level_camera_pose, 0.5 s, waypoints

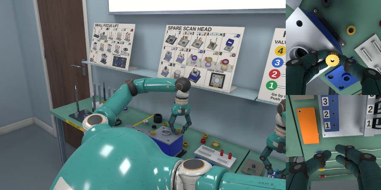R 455 494 598, 0 100 1, 76 0 -66, 7, tips 0 -13 146, 12 12 147, -12 12 147. L 181 520 930, -1 100 0, 99 1 10, 18, tips 0 18 146, 12 -17 146, -12 -17 146. Base. Camera 651, 0 34 94, 100 0 0
R614623400500600501576500434007t500500500i500500500m500500500 L545630482499600500599501510018t500500500i500500500m500500500 B500500500

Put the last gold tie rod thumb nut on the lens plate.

R614623400500600501575500434007i500499500 L545630482499600500551500414004t500496499i500505499m500501500
